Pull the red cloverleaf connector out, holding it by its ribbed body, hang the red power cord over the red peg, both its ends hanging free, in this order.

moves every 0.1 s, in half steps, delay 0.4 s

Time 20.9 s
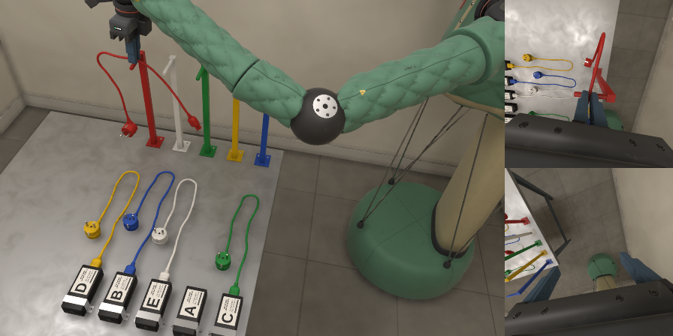C546 R508616585500600500529500596110e594581676 L437658488493600502531501595005e546644428

hold
L504488501
L504474501
L508456496500502500515e488476517
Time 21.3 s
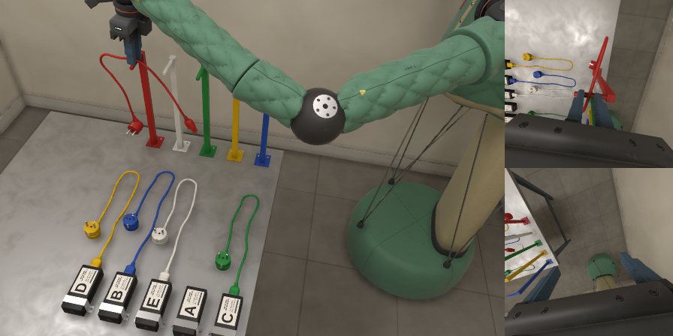C546 R508616585500600500529500596110e594581676 L437658487493600502530501595018e546644428

L515438488e496454501
L526428473500500500540e508434477
L539434455500498500535e518440462
L548444443502500501540e524468457
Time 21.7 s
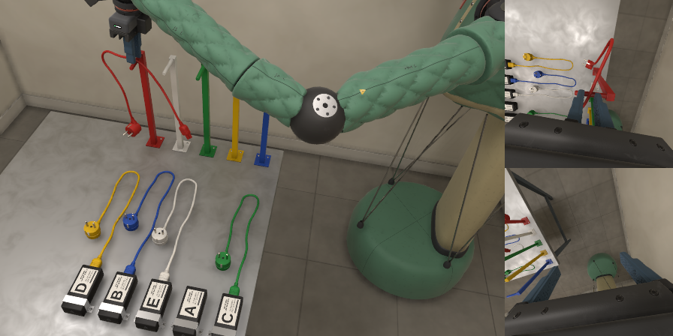C546 R508616585500600500529500596110e594581676 L437656487493600502530500595018e546643428

Re488508487 L548454443502500501530e525474458
Re489508488 L539462450501500498522e522470468
L530468464e516478480
L519480481e503494497
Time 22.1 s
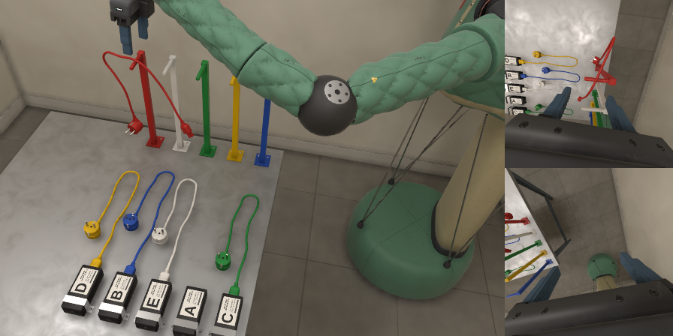C546 R508616585500600500529500596110e594581676 L442642481493600501530501595067e549631420

L511490493
hold
hold
hold
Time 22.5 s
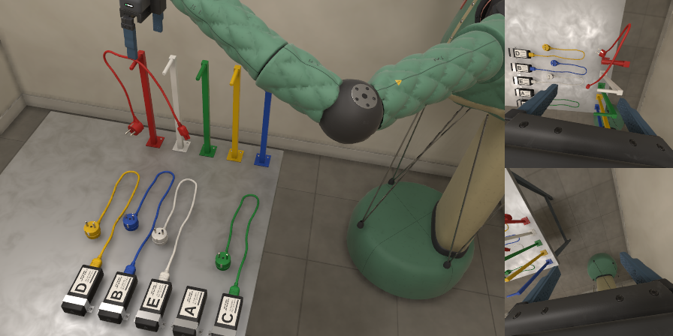C546 R508616585500600500529500596110e594580676 L450635470493600502530500595110e556625409

hold
hold
L505494504
L504494506
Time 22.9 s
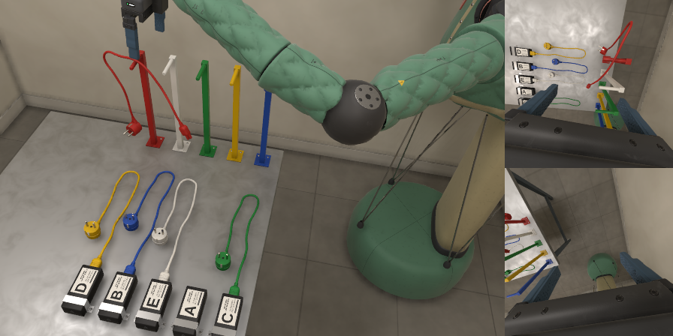C546 R508616585500600500529500596110e594581676 L451634469494600502530500595110e557625408

hold
hold
hold
hold
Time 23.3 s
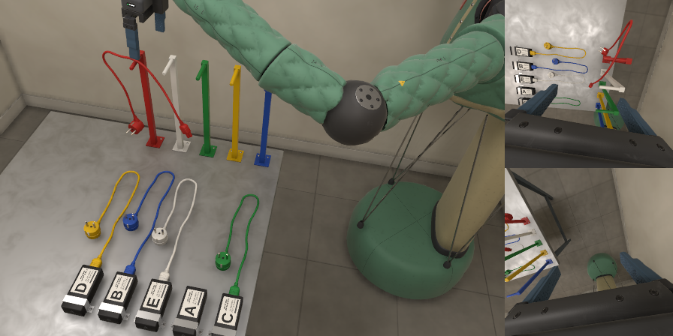C546 R508616585500600500529500596110e594581676 L451634469494600502530500595110e557625408

hold
hold
hold
hold
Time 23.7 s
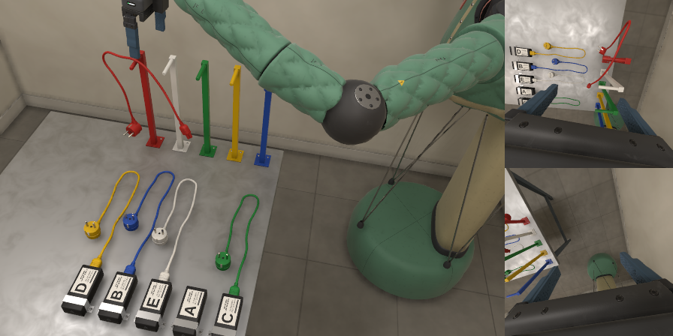C546 R508616585500600500529500596110e594581676 L451634470494600502530500595110e557625408

hold
L504496501
hold
hold
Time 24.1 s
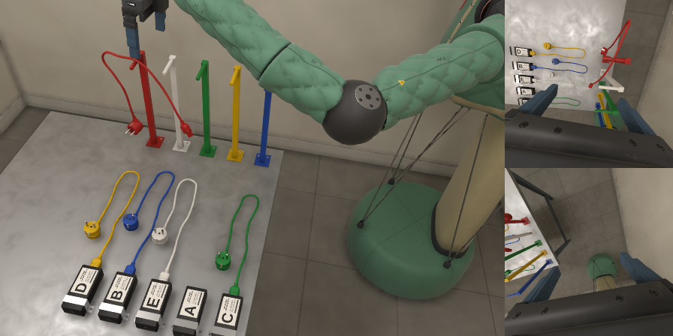C546 R508616585500600500529500596110e594581676 L451634470494600502530500595110e557625408

hold
hold
hold
hold
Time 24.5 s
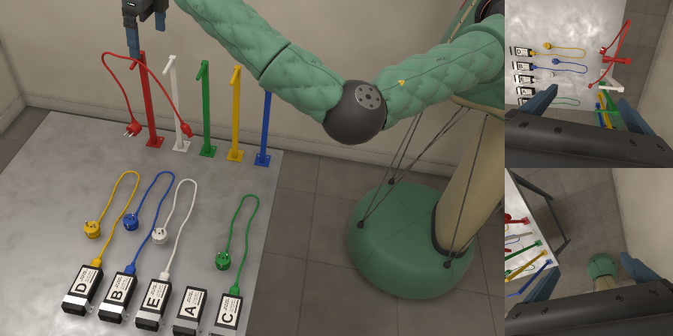C546 R508616585500600500529500596110e594581676 L451634469494600502530500595110e557625408

hold
hold
hold
hold
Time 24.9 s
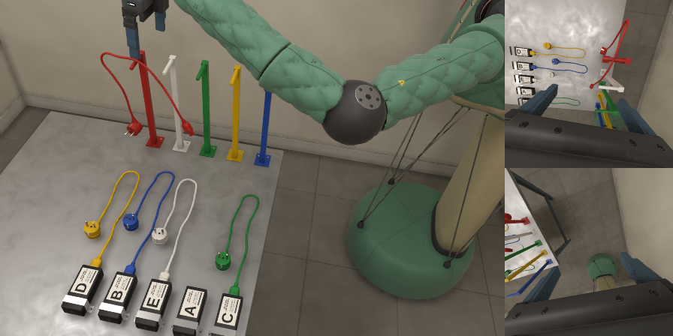C546 R508616585500600500529500596110e594581676 L451634469494600502530500595110e557625408

hold
hold
hold
hold
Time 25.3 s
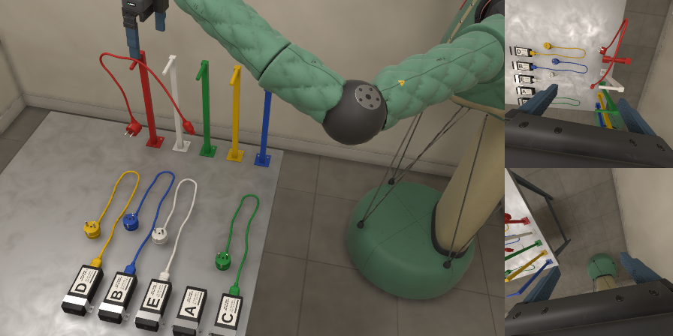C546 R508616585500600500529500596110e594581676 L451634469494600502530500595110e557625408

hold
hold
hold
hold
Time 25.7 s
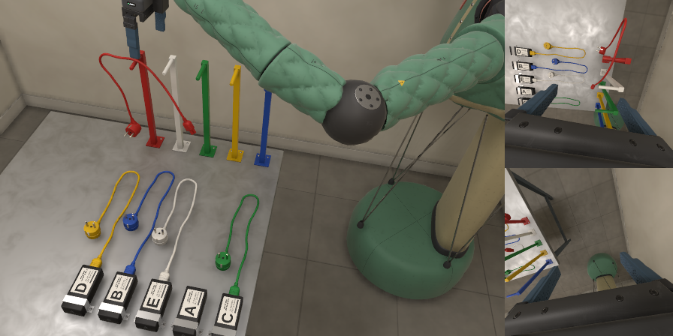C546 R508616585500600500529500596110e594581676 L451634469494600502530500595110e557625408

hold
hold
hold
hold
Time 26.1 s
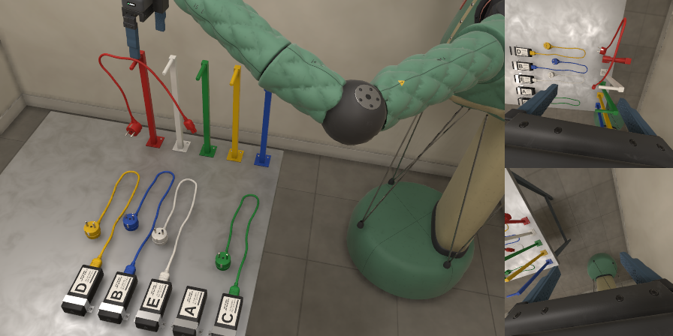C546 R508616585500600500529500596110e594581676 L451634469494600502530500595110e557625408

hold
hold
hold
hold
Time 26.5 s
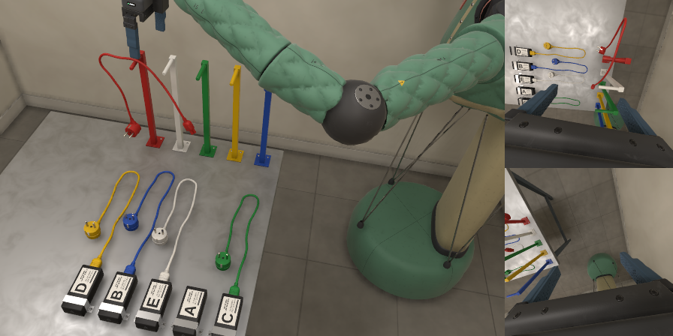C546 R508616585500600500529500596110e594581676 L451634469494600502530500595110e557625408

hold
hold
hold
hold
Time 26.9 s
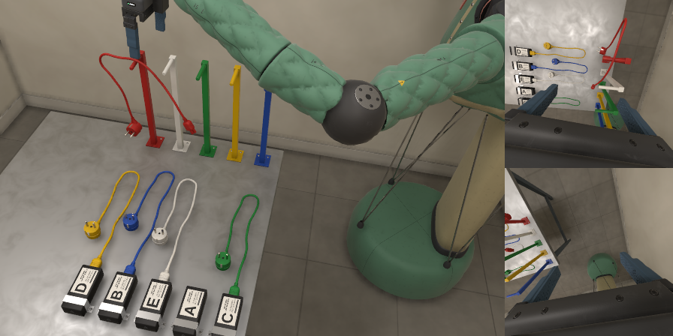C546 R508616585500600500529500596110e594581676 L451634469494600502530500595110e557625408

hold
hold
hold
hold
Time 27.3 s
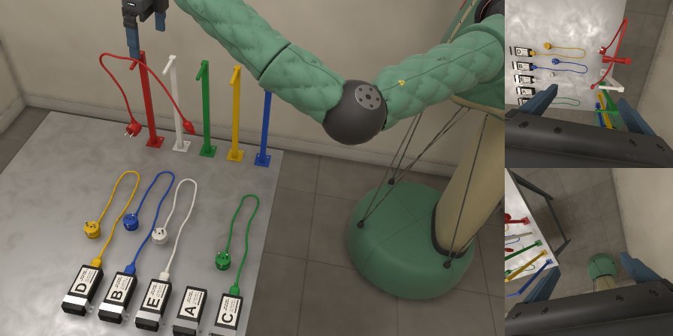C546 R508616585500600500529500596110e594581676 L451634469494600502530500595110e557625408

hold
hold
hold
hold
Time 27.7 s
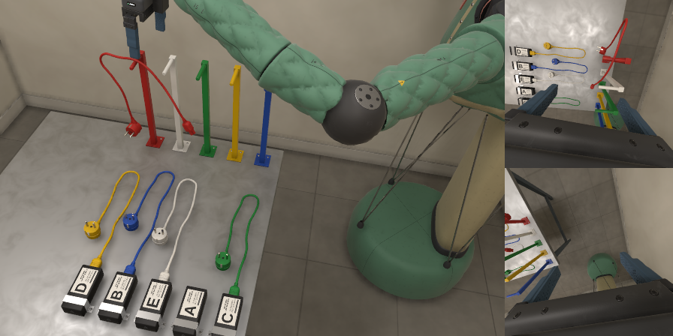C546 R508616585500600500529500596110e594581676 L451634469494600502530500595110e557625408

hold
hold
hold
hold
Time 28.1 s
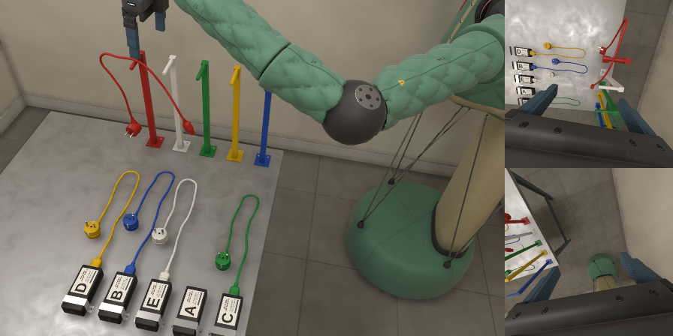C546 R508616585500600500529500596110e594581676 L451634469494600502530500595110e557625408

done
